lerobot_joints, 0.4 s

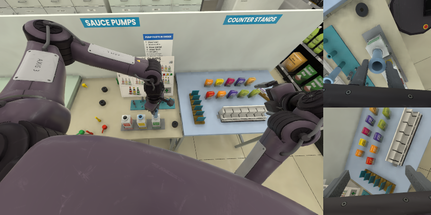R joints 6 -2 9 135 18 -102 23, 494 -290 1192, 64 0 -77, -58 -65 -49, 110. L joints 93 38 -117 110 -66 -6 56, 413 155 989, 0 1 -100, -97 24 0, 33. Torso joints 886. Base. Camera 119 21 1580, 47 16 -87, 31 -95 0
{"right_j1.pos": 6.4, "right_j2.pos": -1.8, "right_j3.pos": 8.9, "right_j4.pos": 134.8, "right_j5.pos": 17.8, "right_j6.pos": -101.6, "right_j7.pos": 23.5, "right_grip.pos": 100, "left_j1.pos": 93.3, "left_j2.pos": 38.3, "left_j3.pos": -116.5, "left_j4.pos": 109.8, "left_j5.pos": -66.2, "left_j6.pos": -5.8, "left_j7.pos": 56.0, "left_grip.pos": 30, "t1.pos": 885.7, "forward.pos": 0.0, "left.pos": 0.0, "turn_left.pos": 0.0}

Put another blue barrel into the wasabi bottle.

{"right_j1.pos": 6.1, "right_j2.pos": -2.0, "right_j3.pos": 8.9, "right_j4.pos": 134.8, "right_j5.pos": 17.8, "right_j6.pos": -101.3, "right_j7.pos": 23.3, "right_grip.pos": 100, "left_j1.pos": 87.6, "left_j2.pos": 35.9, "left_j3.pos": -119.6, "left_j4.pos": 104.3, "left_j5.pos": -60.3, "left_j6.pos": -9.6, "left_j7.pos": 52.8, "left_grip.pos": 26, "t1.pos": 887.5, "forward.pos": 0.0, "left.pos": 0.1, "turn_left.pos": 0.0}
